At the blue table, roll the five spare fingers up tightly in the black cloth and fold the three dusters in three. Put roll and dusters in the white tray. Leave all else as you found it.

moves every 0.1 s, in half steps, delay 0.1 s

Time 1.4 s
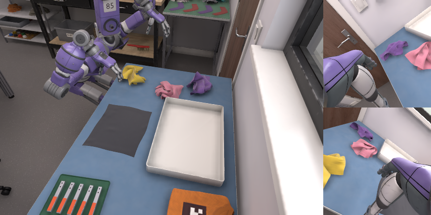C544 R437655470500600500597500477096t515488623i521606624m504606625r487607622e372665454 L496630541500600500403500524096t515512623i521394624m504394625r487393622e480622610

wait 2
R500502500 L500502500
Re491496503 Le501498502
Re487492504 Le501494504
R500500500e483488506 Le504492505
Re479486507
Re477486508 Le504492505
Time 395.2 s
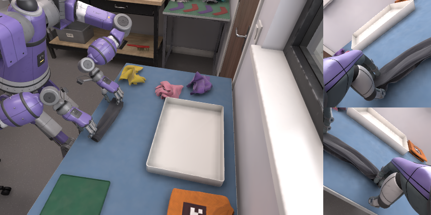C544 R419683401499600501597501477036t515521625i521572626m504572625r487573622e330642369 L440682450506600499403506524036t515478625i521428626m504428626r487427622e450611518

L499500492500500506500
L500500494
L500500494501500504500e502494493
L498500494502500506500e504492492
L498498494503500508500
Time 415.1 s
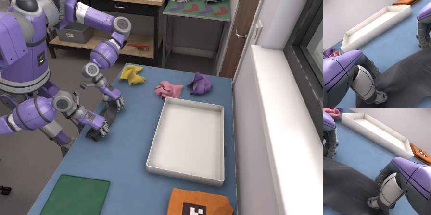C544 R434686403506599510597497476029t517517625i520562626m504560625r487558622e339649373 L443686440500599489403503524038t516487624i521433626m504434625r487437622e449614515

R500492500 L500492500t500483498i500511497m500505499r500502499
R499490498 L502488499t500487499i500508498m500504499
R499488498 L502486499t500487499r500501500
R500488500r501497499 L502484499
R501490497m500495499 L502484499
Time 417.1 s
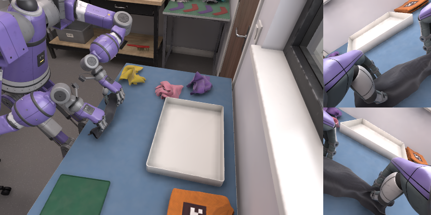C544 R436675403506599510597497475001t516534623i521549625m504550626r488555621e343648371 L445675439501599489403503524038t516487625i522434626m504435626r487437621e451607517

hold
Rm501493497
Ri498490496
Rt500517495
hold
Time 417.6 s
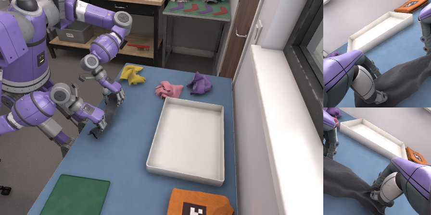C544 R436675403506599510597497475001t516533624i522549625m504550626r488555621e343648371 L445675439501599489403503524038t516487625i522434626m504435626r487437621e451607516

Ri499489495m500493496
Rt501518494m500492496
hold
hold
hold
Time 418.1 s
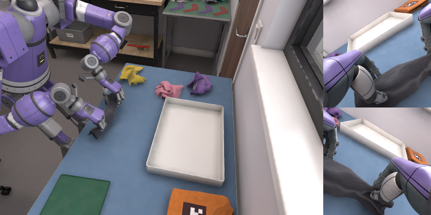C544 R435675403506599510597497476001t516534624i521549625m503549626r488554621e343648371 L445675439501599489403503524038t516487625i522434626m504435626r487437621e451607516

R502500499
R504500499 L503500501
R506500500 L506504500
R508502499 L510506499
R512502498 L511506496
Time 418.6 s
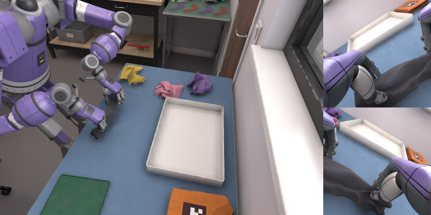C544 R436675403506599510597497475000t516534624i521549625m503549626r488554621e344648371 L445675439501599489403503524038t516487625i522434626m504435626r487437621e451607517

R513502496 L513506496
R513502496 L512508498
R512504498 L512508498
R512504498 L512508498
R514504497 L513508496
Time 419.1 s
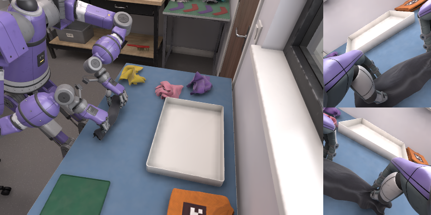C544 R439676402506599510597497476000t516534624i521549625m503548626r488554621e347649372 L448677438501599489403503524038t516487625i522434626m504435626r487437621e450608517

R514504497 L514508497
R514506497 L512508498e501498496
R511506496 L512508498e501498496
R511506496 L513508496e501500496
R511506496 L513508496
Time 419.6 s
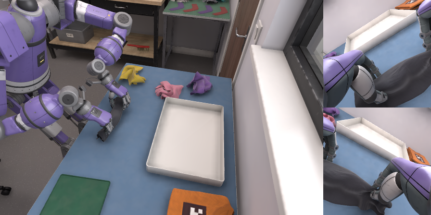C544 R443678401506599510597497475000t516534624i521549625m503548626r488554621e349649372 L452680438501599489403503524038t516487625i522434626m504435626r487437621e451608517

R514506497e510498499 L512508498
R514506497e510498499 L512508498
R511508496 L511508496
R509510497 L511510496
R509510497 L512508498
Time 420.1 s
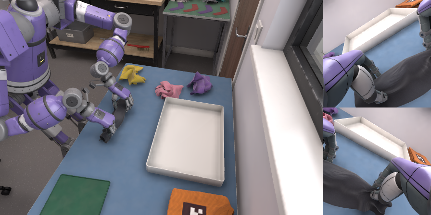C544 R446679400506599510597496475000t516534624i521550625m503548626r488554621e352649372 L455682437501599489403503524038t516487625i522434626m504435626r487437621e450609516

R511514496 L512510498
R511518496 L514510497
R509520497 L513510496
R504522501m502492496 L512508498
R503522501 L511508501
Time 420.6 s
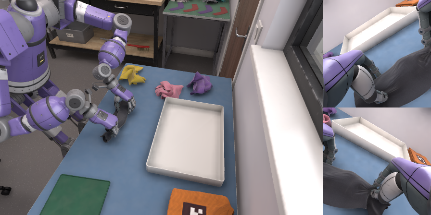C544 R450680399506599510597496475000t517537623i521552626m503549626r488555621e354650373 L458685436500599489403503524038t517488625i522434626m504435626r487437621e450610516

hold
R501524502 L505504503
hold
hold
R498522501
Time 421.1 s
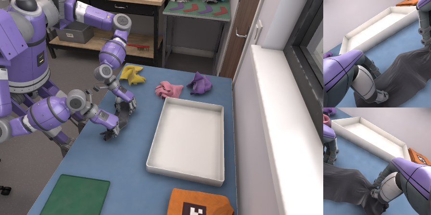C544 R450680399506599511597496476000t518538623i521554627m503548626r488554621e355650373 L459685435500599489403503524038t519487625i522433626m504435626r487438621e450610515

hold
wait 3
R499516503
R501508502
R503502501
R503498501
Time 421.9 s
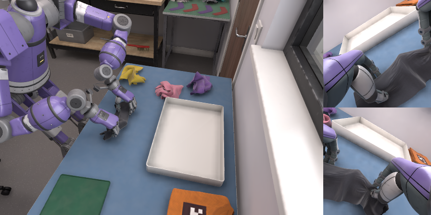C544 R450680400506599511597497476000t518537623i521553626m503547626r488554621e355650373 L459685435500599489403503524038t519487625i522433626m504435626r487438621e450610516

R501496502
hold
hold
hold
hold
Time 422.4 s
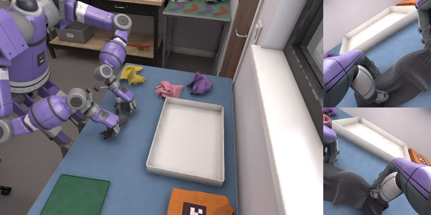C544 R450679400506599510597497475000t518537623i521552626m503548626r488554621e356650373 L459685435500599489403503524038t519487625i522433626m504435626r487438621e450610516

Rt499514495
Rt498505498i500496498m500503499r499506501
Rt497488501i500517502m500517501r500514501
Rt497477501i500525500m500532500r500524501
Rt498475501i499524499m501527500
Rt499484500i500516498r500513499
Rt500494500m501506499
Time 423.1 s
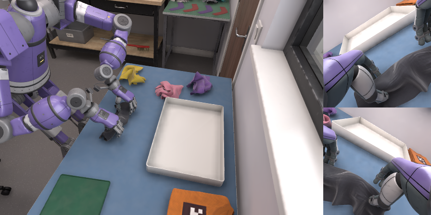C544 R450679400506599510597497475043t515517625i521574626m503576626r488577622e356650373 L459685436500599489403503524038t519487625i522433626m504435626r487438621e450610516

Rt500499500
Rr500501500
hold
hold
hold
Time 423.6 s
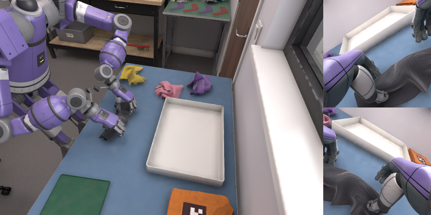C544 R450679400506599510597497475055t515511624i521582625m504582625r488582621e356650373 L459685436500599489403503524038t519487625i522433626m504435626r487438621e450610516

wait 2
Rt500501500i500499500
Rt500502500i500498500m500498500r500498500
R498502501t500505500i500497500
R498502501499500503500t500502500
R496502499t500503500r500494500
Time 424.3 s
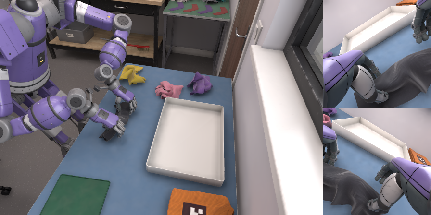C544 R450679400506599510597497475051t515514624i521580625m504580625r488581621e355650373 L459685436500599489403503524038t519487625i522433626m504435626r487438621e450610516

R496502501501498504500t500508499i500495499m500497499r500494500
R496504501t500499500i500499500m500499500r500497500
R498502501499500503500t500504500i500497500m500498500r500497500
Rt500499500r500501500
R500500500t500503500r500497500
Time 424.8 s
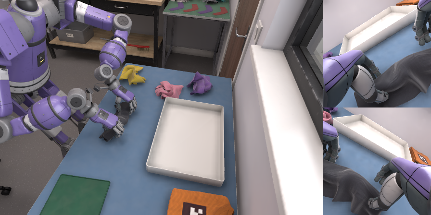C544 R449680400503600509597499476044t515518624i521576625m504578625r488574621e356650373 L459686436500599489403503524038t519487625i522433626m504435626r487438621e450610516

Rt500509499i500495500m500497500r500497500
Rt500501500i500499500m499500500r500499500
Rt500497500i500501500m500499500r500503500
hold
Rm500499500
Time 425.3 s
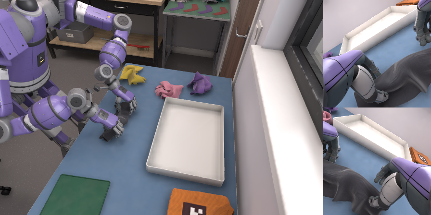C544 R449680400503600509597499476040t515520624i521574625m504576625r488575621e356650373 L459686436500599489403503524038t519487625i522433626m504435626r487438621e450610516

hold
hold
R500502500
R500504500
R498506501
R499506503
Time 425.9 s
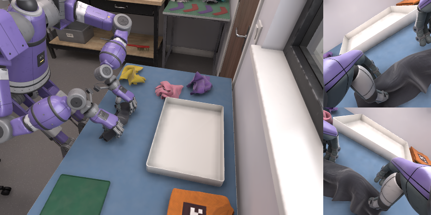C544 R449680400503600509597499476042t515519624i521575625m504576625r488576621e356650373 L459686436500599489403503524038t519487625i522433626m504435626r487438621e450610516

R501508502
R500508500501500502500
R500510500
R500510500
R498510501
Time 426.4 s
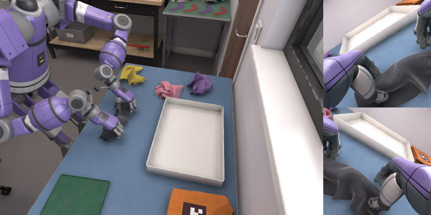C544 R449683400502600510597500476042t515519624i521575625m504576625r488576621e355650374 L459686436500599489403503524038t519487625i522433626m504435626r487438621e450610516

R498508501502500499500
R500512500
R502500499500500500500 L500500500
Rt499501501
hold
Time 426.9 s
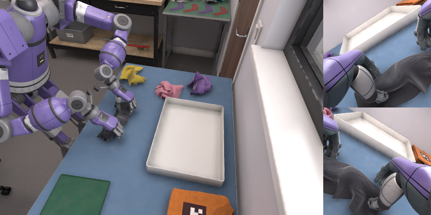C544 R449683400502599510597501476043t516517624i521575625m504576625r488576621e355650374 L459685436501599489403503523038t519487625i522433626m504435626r487437621e450610516

Rt499502500
hold
Rt498502500
hold
hold
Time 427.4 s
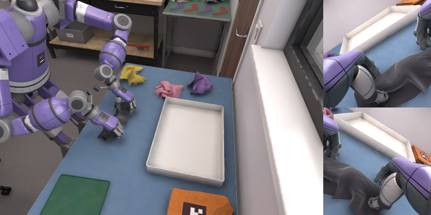C544 R449683400502599510597500476042t515518625i521575625m504576625r488576621e355650374 L459685436501599489403503524038t519487625i522433626m504435626r487437621e450610516

Ri500501500
hold
Rm500501500r500501500
R498502501t499499499i500501500r500502500
R496502501r500501500
R494502500t499497499i500503500m500503500r500503500
R494502500499498498500t499498500i500501500m500501500r500501500
R494500500t500496500i500503500m500503500r500503500
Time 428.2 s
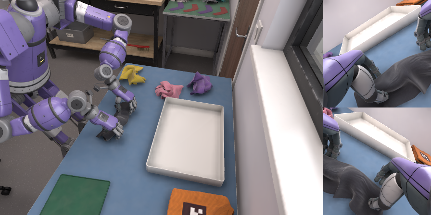C544 R448683400502599510597500476045t514517624i521577625m504577625r487578621e354650374 L459685436501599489403503524038t518487625i522433626m504435626r487437621e450610516

R494500502t501498500i500501500m500501500r500501500
Rt501498500i500502500m500502500r500502500
R498502501
hold
hold
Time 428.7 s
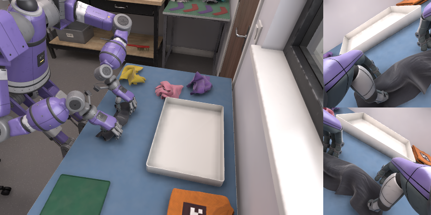C544 R447683401503599510597500477051t515514624i521580625m504580625r487580621e353650373 L459685436501599489403503524038t518487625i522433626m504435626r487437621e450610516

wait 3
R500502500
R500504500
R500506500
R500506500
R498506501
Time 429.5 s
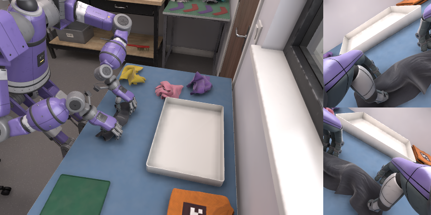C544 R447684400503599510597500477051t515514624i521580625m504580625r487581621e352650374 L459685436501599489403503524038t518487625i522433626m504435626r487437621e450610516

R498506501
R500508500500502500500t500500501
R501508502
R501506502
R500504500
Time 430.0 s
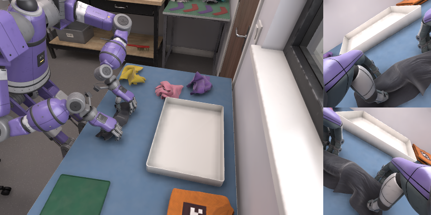C544 R447686401503599510597500476052t515513625i521580625m504580625r487581621e352651374 L459685436501599489403503524038t518487625i522433626m504435626r487437621e450610516

R500504500
R500504500
hold
hold
hold
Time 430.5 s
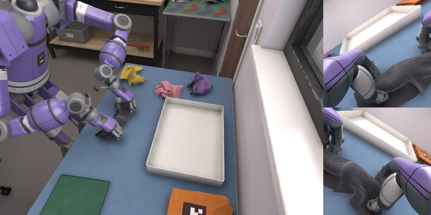C544 R447686401503599510597500476052t515513625i521580625m504580625r487581621e352651374 L459685436501599489403503524038t518487625i522433626m504435626r487437621e450610516

R500504500r500499500
Rt500505499i500497500m500499500r500494500
Rt500510499i499495500m500498500
Rt500515498i499492500m500496500
R498506501497500499500i500494499m500495499r500497500
Rt499495500i500503500m500498500r500504500
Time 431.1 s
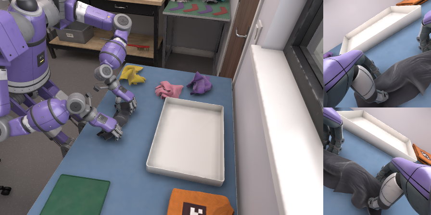C544 R447686401503599510597499476042t516520624i521575625m504579625r487575621e352651374 L459685436501599489403503524038t518487625i522433626m504435626r487437621e450610516

Rt499490501r500504500
R498506501500500500500t499488501m500499501
R498506501t499489501
R496506501498500501500t499489501m500500501
Rt499489501
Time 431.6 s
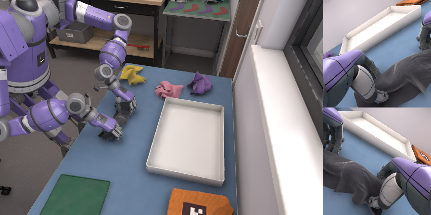C544 R447686400505600509597498476042t515520624i521577625m504577625r487578621e351651375 L459685436501599489403503524038t518487625i522433626m504435626r487437621e450610516

hold
Rt499490501m500501500
Rt499490501
hold
hold
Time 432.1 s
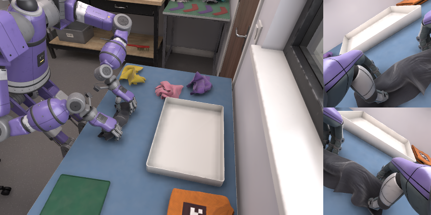C544 R447686400505600508597497476045t515517624i521577625m504577626r487578621e351651375 L459685436500599489403503524038t518487625i522433626m504435626r487437621e450610516

R496508501t498490500
Rt499500500i500496500m500495500r500496500
Rt499503500i500495500r500495500
Rt500504500m500495500r500495500
Rt500504500i500495500m500494500r500495500
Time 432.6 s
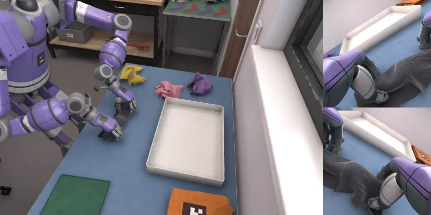C544 R447686400504600508597498476041t515518624i521574625m504574626r487575621e352651375 L459685436501599489403503524038t518487625i522433626m504435626r487437621e450610516

Rt500504500i500496500r500495500
Rt500505500i500496500m500494500r500495500
Rt500506500i500496500m500494500r500495500
Ri500496500m500494500r500495500
Rt500502499i500495500m500494499r500495500
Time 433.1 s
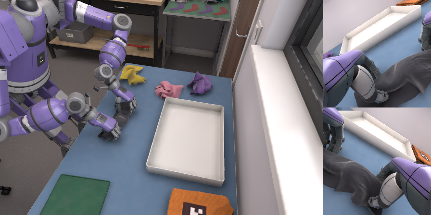C544 R446686401504600508597498476033t515520625i521568625m504567626r487567621e351651375 L459685436501599489403503524038t518487625i522433626m504435626r487437621e450610516

Ri500495500m500494499r500495500
Ri500495500m500495500r500495500
Ri500495500m500496500r500495500
Rt500501500i500495500m500495500r500495500
Ri500495500m500495500r500495500
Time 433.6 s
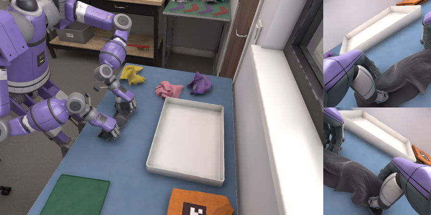C544 R446686401504600508597498476026t515519624i521561625m504560625r487559622e351651375 L459685436501599489403503524038t518487625i522433626m504435626r487437621e450610516

Ri500494500m500495500r500495500
Ri500494500m500495500r500495500
Ri500494500m500494500r500495500
Ri500493499m500494500r500495500
Ri500493498m500493499r500495500
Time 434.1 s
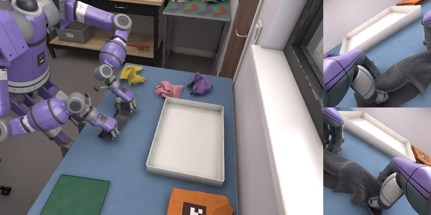C544 R447686400505600508597497476021t516519624i521554626m504555626r487551622e351651375 L459685436501599489403503524038t518487625i522434626m504435626r487437621e450610516

Rm500492499r500497500
Rt500508500m500498499
Rt500515498i499493497m500497497
Rt501522496i499488496m501494497
Rt501523495i499487495
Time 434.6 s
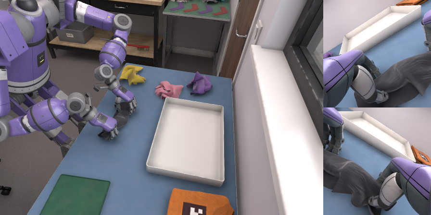C544 R447686400505600507597497476016t516521625i521551626m504551625r487547622e351651375 L459685436501599489403503524038t518487625i522434626m504435626r487437621e450610516

Ri498486494m501494498
Rt501523494m500494497
Rm500493497
hold
hold
